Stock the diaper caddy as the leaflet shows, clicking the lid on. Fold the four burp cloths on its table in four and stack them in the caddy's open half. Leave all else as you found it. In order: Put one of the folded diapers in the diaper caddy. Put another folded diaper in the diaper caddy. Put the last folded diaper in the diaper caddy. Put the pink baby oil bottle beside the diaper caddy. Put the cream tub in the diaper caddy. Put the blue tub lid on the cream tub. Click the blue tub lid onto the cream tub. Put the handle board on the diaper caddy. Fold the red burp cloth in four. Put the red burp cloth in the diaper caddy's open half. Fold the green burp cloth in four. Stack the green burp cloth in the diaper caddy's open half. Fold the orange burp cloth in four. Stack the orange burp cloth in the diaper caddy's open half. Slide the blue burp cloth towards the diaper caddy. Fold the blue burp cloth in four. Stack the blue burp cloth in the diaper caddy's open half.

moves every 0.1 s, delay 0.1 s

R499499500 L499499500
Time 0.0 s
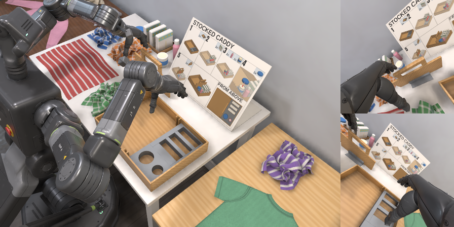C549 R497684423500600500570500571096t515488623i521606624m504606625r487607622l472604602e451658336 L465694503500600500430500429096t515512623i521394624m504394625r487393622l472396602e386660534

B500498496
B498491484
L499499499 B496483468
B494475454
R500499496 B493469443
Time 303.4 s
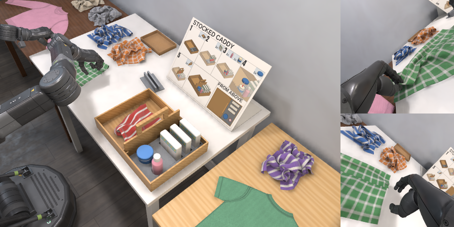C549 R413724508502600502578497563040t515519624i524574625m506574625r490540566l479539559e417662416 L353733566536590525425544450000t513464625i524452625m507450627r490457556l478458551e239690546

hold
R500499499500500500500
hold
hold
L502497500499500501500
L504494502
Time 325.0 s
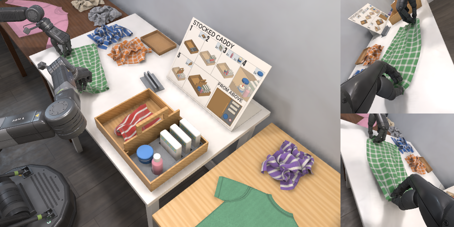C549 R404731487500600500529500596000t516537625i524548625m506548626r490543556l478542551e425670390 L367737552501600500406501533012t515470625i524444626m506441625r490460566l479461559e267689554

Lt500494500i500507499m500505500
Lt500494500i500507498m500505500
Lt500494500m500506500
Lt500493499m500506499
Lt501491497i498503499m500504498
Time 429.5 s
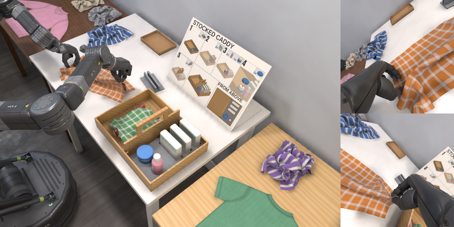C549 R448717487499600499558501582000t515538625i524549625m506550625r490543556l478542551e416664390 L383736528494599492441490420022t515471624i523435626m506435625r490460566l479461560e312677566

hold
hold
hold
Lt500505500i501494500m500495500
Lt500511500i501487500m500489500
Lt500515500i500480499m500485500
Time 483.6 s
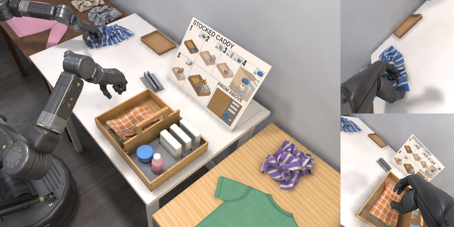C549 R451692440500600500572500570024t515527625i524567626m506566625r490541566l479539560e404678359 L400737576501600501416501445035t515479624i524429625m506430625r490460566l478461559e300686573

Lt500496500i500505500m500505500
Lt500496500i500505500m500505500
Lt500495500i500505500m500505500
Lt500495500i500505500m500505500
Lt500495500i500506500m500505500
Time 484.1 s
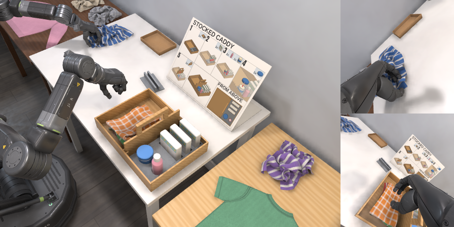C549 R451692440500600500572500570024t515527625i524567626m506566625r490541566l479539560e404678359 L400737576501600501416501445023t515474625i524436626m506437625r490460566l478461559e300686573

Lt500495500i500506500m500505500
Lt500495500i500506500m500505500
Lt500494500i500506500m500505500
Lt500494500i500506500m500505500
Lt500494500i500506500m500505500
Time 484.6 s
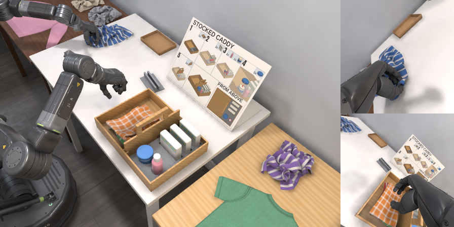C549 R451692440500600500572500570024t515527625i524567626m506566625r490541566l479539560e404678359 L400737576501600501416501445008t515468625i524445626m506445625r490460566l478461559e300686573

Lt500494500i500507499m500505500
Lt500493499m500505500
Lt500492499m500505499
Lt500488496i498506498m500504497
Lt502473489i495512495m499511493r500500498l501500498
Lt504461480i493519491m498517489r500500497
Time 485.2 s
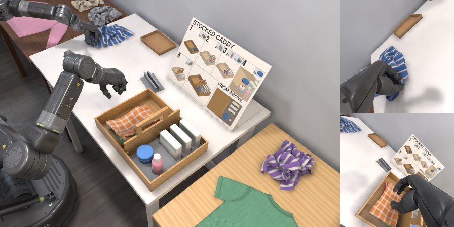C549 R451692440500600500572500570024t515527625i524567626m506566625r490541566l479539560e404678359 L400736576501600501416501445000t515464626i525450626m506450626r490460566l478461559e300686573

Lt505459478i493520490m497519488l501500497
Lr500500497
Lr500500497l501500498
Ll500500498
Lr500500497l500500498
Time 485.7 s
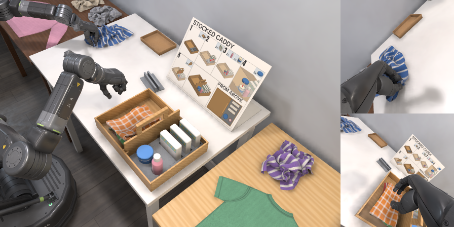C549 R451692440500600500572500570024t515527625i524567626m506566625r490541566l479539560e404678359 L400736576501600501416501445000t515462625i524450626m506449626r491460561l479461556e300686573

Ll500500498
Lr500500497l500499498
Lr499499498l500499498
Ll500499498
L498498499r500499499
L498495498r500499499l500499499
L498490495i493520490
L498485493r500499499
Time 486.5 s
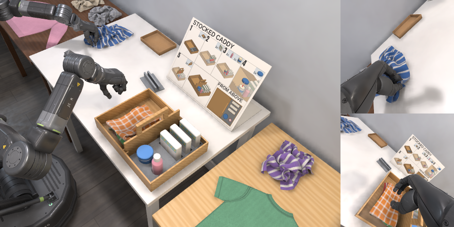C549 R451692440500600500572500570024t515527625i524567626m506566625r490541566l479539560e404678359 L400736575501600501416501445000t515462625i524450626m506450626r490459557l478459552e300685573

L499481490r500499499
R498499500 L499479487r500498499
L500480484499500501500
L501483482
L503486481500501500500e507489495
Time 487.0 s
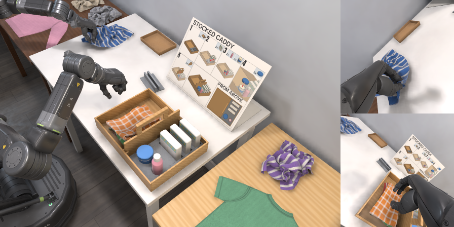C549 R451692440500600500572500570024t515527625i524567626m506566625r490541566l479539560e403678359 L400728570500600501416501445000t515462625i525451625m506450626r490457556l478459551e301681572

L503488479500502500500
L503489477500502500500
L504489476499502500500
L505489476500502500500
L504489477500502500500
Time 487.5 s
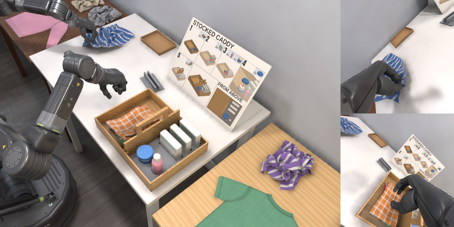C549 R451692440500600500572500570024t515527625i524567626m506566625r490541566l479539560e403678359 L403722559500600500415500447000t515462625i525451625m506450626r490457556l478459551e305677570

L504490477500502500500
L504491478500502500500
L506493477500503500500
L507494477500503499500e512493491
L508496477500503499500
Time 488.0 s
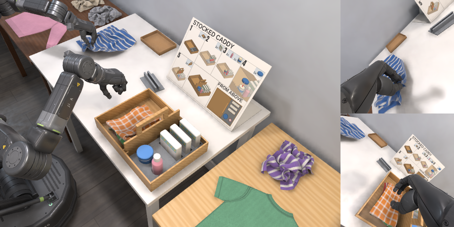C549 R451692440500600500572500570024t515527625i524567626m506566625r490541566l479539560e403678359 L406717547500600500413500451000t515462625i525451625m506450626r490457556l478459551e311675566

L508498477500503500500
L509500477500504500500
L510500477499504500500
L510499478499504500500
L510500478500504500500
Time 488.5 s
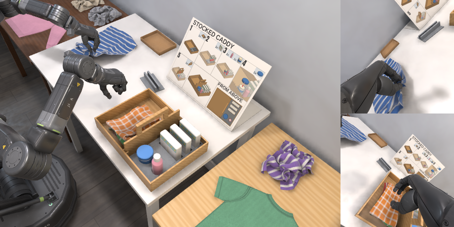C549 R451693440500600500572500570024t515527625i524567626m506566625r490541566l479539560e403678359 L411717535500600500410500456000t515462625i525451625m506450626r490457556l478459551e318673561

L510500477500504499500
L510500477500504499500
L510500477500504500500e516498485
L510500478500503500500
L510501478500504500500
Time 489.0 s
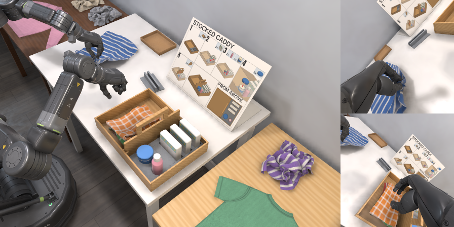C549 R451692440500600500572500570024t515527625i524567626m506566625r490541566l479539560e403678359 L417717523500600500407500463000t515461625i525451625m506450626r490457556l478459551e325674555

L510502478500504499500
L510504479500504499500
L511505479500504499500
L512506479500505500500
L512507480500505500500
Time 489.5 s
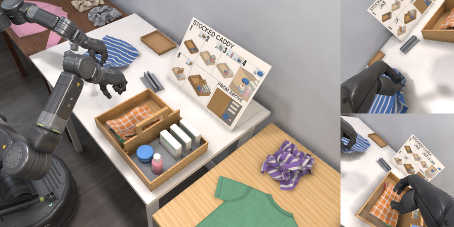C549 R451692440500600500572500570024t515527625i524567626m506566625r490541566l479539560e403678359 L423720512500600500405500469000t515461625i525451625m506450626r490457556l478459551e332675548

L511508480500505500500e512504484
L510508481500505499500e512503484
L509506483500504499500
L508505485500503500500
L506503489500502500500
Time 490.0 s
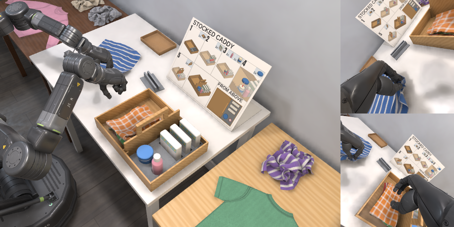C549 R451692440500600500572500570024t515527625i524567626m506566625r490541566l479539560e403677359 L429723503500600500403500477000t515461625i525451625m506450626r490457556l478459551e338677541

L503502493500502499500
hold
L499499499
hold
hold
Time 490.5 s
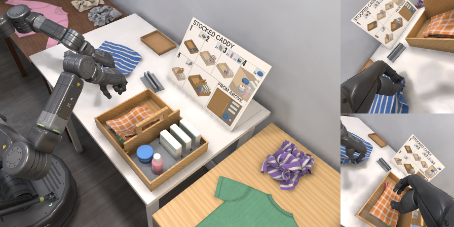C549 R451692440500600500572500570024t515527625i524567626m506566625r490541566l479539560e403678359 L431725499501600500402501480000t515461625i525451625m506450626r490457556l478459551e340678538

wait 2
L499500499
L499501497500501501500
L500503493
L500504491500501500500
L501507488500501500500
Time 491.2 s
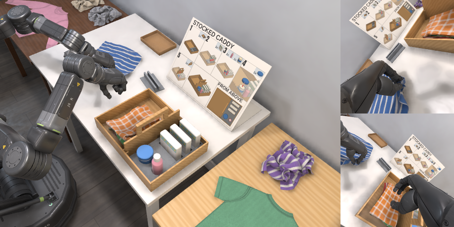C549 R451692440500600500572500570024t515527625i524567626m506566625r490541566l479539560e403678359 L432726498500600500402500480000t515461625i525451625m506450626r490457556l478459551e341679537

L501508486500502500500
L501509485
L500510486500501500500
L499510487
L499508490
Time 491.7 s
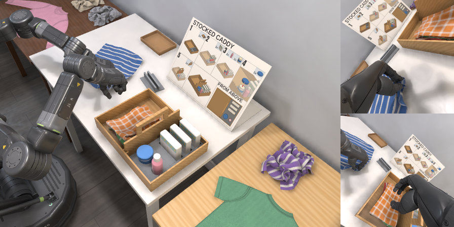C549 R451692440500600500572500570024t515527625i524567626m506566625r490541566l479539560e403678359 L433731491499600500402500483000t515461625i525451625m506450626r490457556l478459551e343682532

L499505493
L498503495
hold
hold
hold
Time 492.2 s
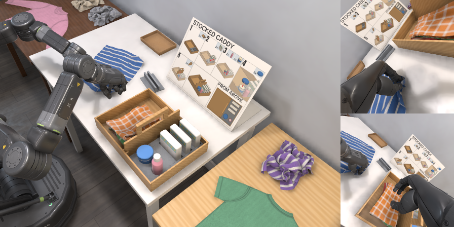C549 R451692440500600500572500570024t515527625i524567626m506566625r490541566l479539560e403677359 L433734487499600500401499483000t515461625i525451625m506450626r490457556l478459551e344683531

hold
Lt505461479r499500500
Lt503474488i496508496m499508494r499501502l500500501
Lt501501498i501487502m500488499r500501504l501502505
Lt500521500i500478501m500473501r500503507
Lt500527500i501473499m500475500r500502508l501502506
Li499480498m500481500r500501505
Lt500510500i499490499m500494499r500500502
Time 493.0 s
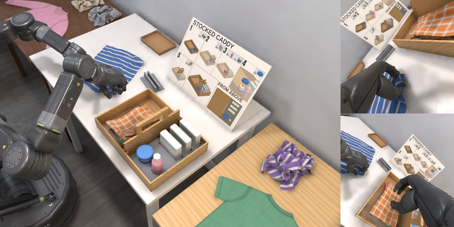C549 R451692440500600500572500570024t515527625i524567626m506566625r490541566l479539560e403677359 L433734487499600500401499483031t515476625i525431626m506427626r490460563l479461557e344683531

Lt500502500r500500501l500500501
Lr500500501l500500501
hold
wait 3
L499494500
L499487501499501500500
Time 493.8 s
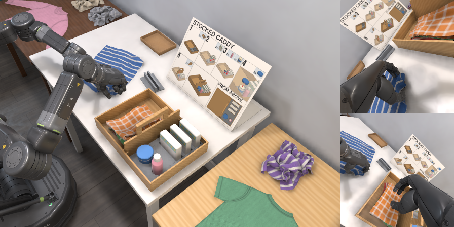C549 R451692440500600500572500570024t515527625i524567626m506566625r490541566l479539560e403677359 L433734487499600500401499483049t515485624i524421625m507421625r490460566l479461560e344683531

L497479503e497487502
L495474508500502499500e496486506
L492469513500503499500e493486511
L490468519500504500500e488486516
L487468526500506500500
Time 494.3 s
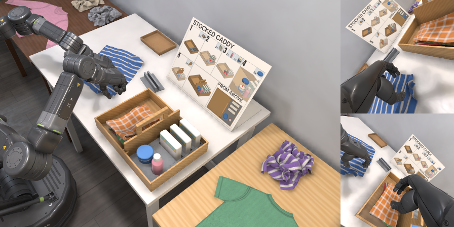C549 R451692440500600500572500570024t515527625i524567626m506566625r490541566l479539560e404678359 L431722491500600499401500486049t515485624i524421625m507421625r490460566l479461560e342678534

L484470531500507500500
L482475535500507500500
L482479537500507500500
L481484539500507500500
L480488539500506500500e477500526
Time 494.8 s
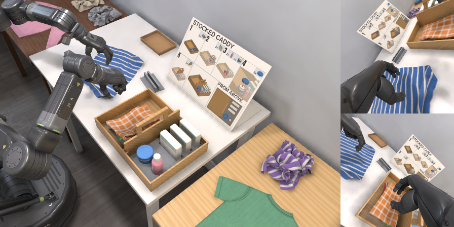C549 R451692440500600500572500570024t515527625i524567626m506566625r490541566l479539560e404678359 L423710508500600500400500498049t515485624i524421625m507421625r490460566l479461560e333674547

L480491540500506500500e476501525
L480493541500506500500e477503523
L479495541500506500500e477507522
L479495542500506500500e475507521
L479495542500506500500e477505518
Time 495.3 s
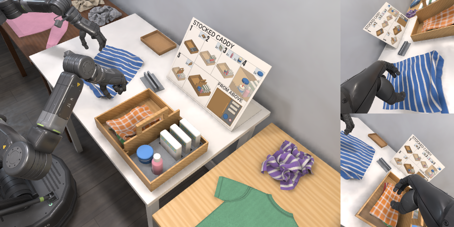C549 R451692440500600500572500570024t515527625i524567626m506566625r490541566l479539560e403678359 L414706529501600500400501509049t515485624i524421625m507421625r490460566l479461560e320675560

L479495542500505500500
L479494541500505500500
L479495542500506500500
L479495542500506501500
L480496541500506501500
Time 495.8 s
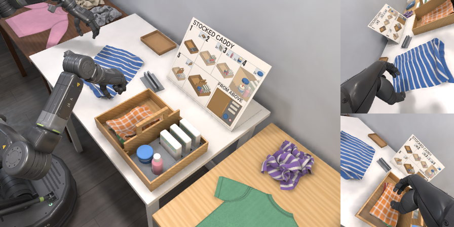C549 R451692440500600500572500570024t515527625i524567626m506566625r490541566l479539560e403678359 L403704550501600500402501519049t515485624i524421625m507421625r490460566l479461560e307678569

L482495535500505500500
L485496530500504500500
L488496522500503500500e492499503
L492498515500502500500
L495498508
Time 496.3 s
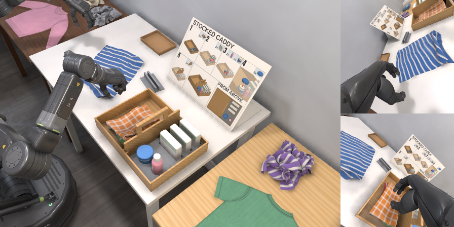C549 R451692440500600500572500570024t515527625i524567626m506566625r490541566l479539560e403678359 L396703565500600500404500527049t515485624i524421625m507421625r490460566l479461560e301680572

hold
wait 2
R498498502 L497499501
R496498506500499500500 L493499504 B500498497
R495498512500498500500 L488499509500499500500 B501495493
R494499517500497500500 L484499512500498500500 B501493489
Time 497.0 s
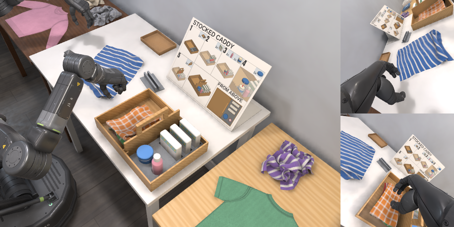C549 R451692441500600500572500570024t515527625i524567626m506566625r490541566l479539560e404677359 L395703567500600500404500527049t515485624i524421625m507421625r490460566l479461560e300680573

R493499522500497500500 L481499516500497500500 B501491486
R491499527500497500500 L476499520500496500500 B501489483
R489498530500496500500e508485516 L472498523500496500500 B501487481
R488499533500496500500e508482518 L470499524500496500500 B501487480
R488498534500496500500 L468499525500495500500 B502486479
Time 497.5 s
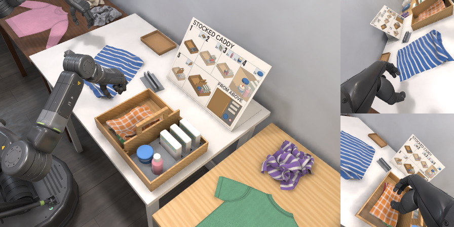C549 R451692440500600499572501570024t515527625i524567626m506566625r490541566l479539560e406672355 L396703567500600500404500527049t515485624i524421625m507421625r490460566l479461560e301682572

R488499535500495500500 L467499526500495500500e468500507 B502486479
R489499535500495500500 L468499526500495500500 B501486479
R488499533500496500500 L470498525500496500500 B501487479
R488498531501496499500 L471499523500496500500 B501488481
R491499527501496499500 L475499521500497500500 B501489483
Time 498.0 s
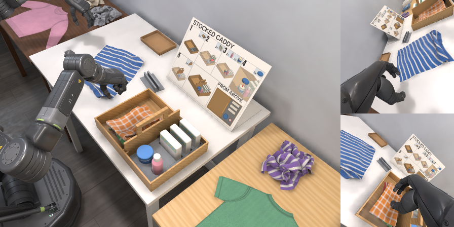C549 R451692440500600499572501570024t515527625i524567626m506566625r490541566l479539560e409665351 L396702566501600500404501527049t515485624i524421625m507421625r490460566l479461560e301683570

R492499524500497500500 L479499518500497500500 B501490486
R493499519500498500500 L483499513500498500500 B501492489
R495499513500498500500 L487499509500498500500 B501495492
R497498507 L492499505 B501498495
R498498503 L496499503
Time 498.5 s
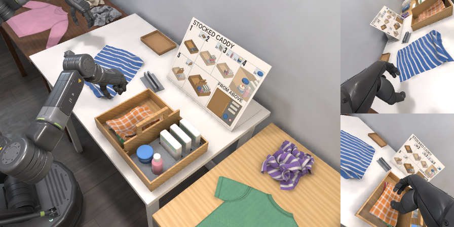C549 R451692440500600499572500570024t515527625i524567626m506566625r490541566l479539560e411662349 L396703566501600500404501527049t515485624i524421625m507421625r490460566l479461560e302684568

hold
hold
hold
R497500502500502500500t500499500i500501500m500502500
R495501505500505500500t500493500i500507500m500507500
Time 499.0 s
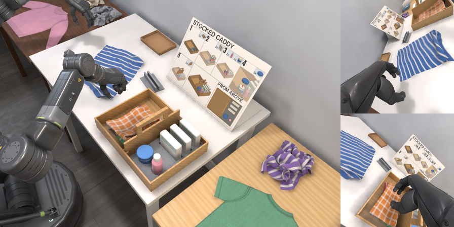C549 R451692440500600499571500570024t515527625i524567626m506566625r490541566l479539560e411661349 L396703567501600500404501527049t515485624i524421625m507421625r490460566l479461560e302684568

R491502510500508500500t500487500i500512500m500512500
R487503515500512500500i500511500m500511500
R484504520500515500500
R482505522500517499500m500502500
R481506523500519499500e503480530
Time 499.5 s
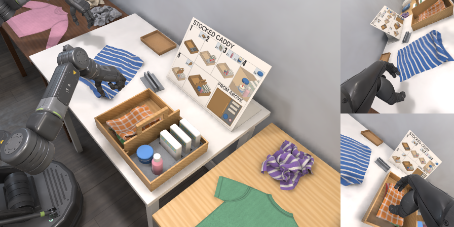C549 R446694447500600499582501557049t515515625i524579626m506579625r490541566l479539560e413658355 L396703567501600500404501527049t515485624i524421625m507421625r490460566l479461560e302684568

R481506523501519500500
R480506524501519500500
R481506524500519500500
R481507524500520500500
R481508523500520500500
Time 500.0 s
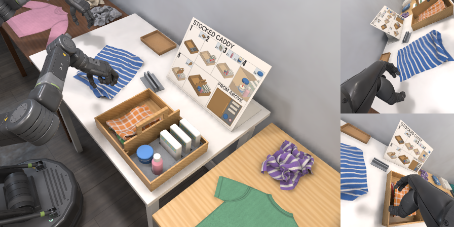C549 R437698459500600500596500527050t515514625i524579626m506579625r490541566l479539560e414649372 L396703567501600500404501527049t515485624i524421625m507421625r490460566l479461560e302684568

R482511522500519500500e497488544
R483513521500519500500e495490544
R484515520501519500500
R484517521501519500500
R485518521500519500500
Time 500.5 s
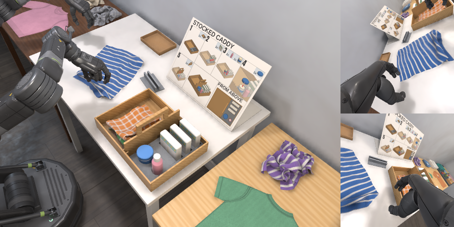C549 R428704471500600500600500493050t515514625i524579626m506579625r490541566l479539560e413643394 L396703567501600500404501527049t515485624i524421625m507421625r490460566l479461560e302685568

R485518521500519499500
R484518520500519499500
R484517520500519500500
R485517520500519500500
R485518520500518500500e488512539
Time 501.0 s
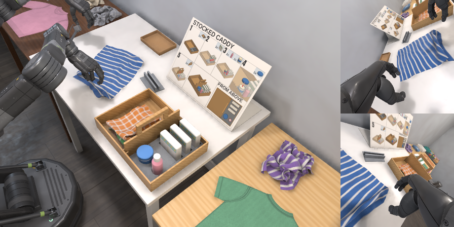C549 R420714482501600499592499460050t515514625i524579626m506579625r490541566l479539560e409647416 L396703567501600500404501527049t515485624i524421625m507421625r490460566l479461560e302685568

R486516517500516500500e488512535
R488513514500514500500e493517528
R492509510500510499500e499519518
R495506506501507500500e501517514
R497502503
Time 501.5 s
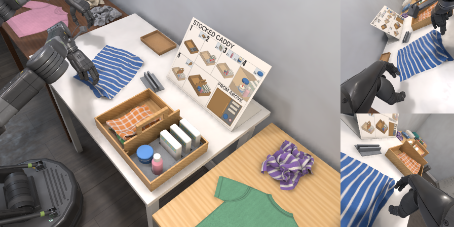C549 R414722491501600498578498437050t515514625i524579626m506579625r490541566l479539560e405654432 L396703567501600500404501527049t515485624i524421625m507421625r490460566l479461560e302685568

R498500500500501500500
hold
hold
hold
hold
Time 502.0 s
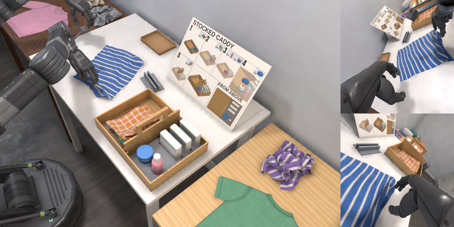C549 R413722492501600499576498435050t515514625i524579626m506579625r490541566l479539560e405656434 L396703567501600500404501527049t515485624i524421625m507421625r490460566l479461560e302684568

R500499498
R501499497
R501499497
R501499497
hold
hold
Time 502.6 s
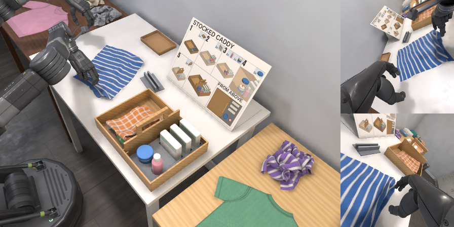C549 R414722491501600499576498435050t515514625i524579626m506579625r490541566l479539560e406656433 L396703567501600500404501527049t515485624i524421625m507421625r490460566l479461560e302684568

hold
R499502499500501500500
R498505500500502500500e502510505
R497509500500504500500e504516506
R497512501501506500500e504518508
R497516501501508500500e505524508
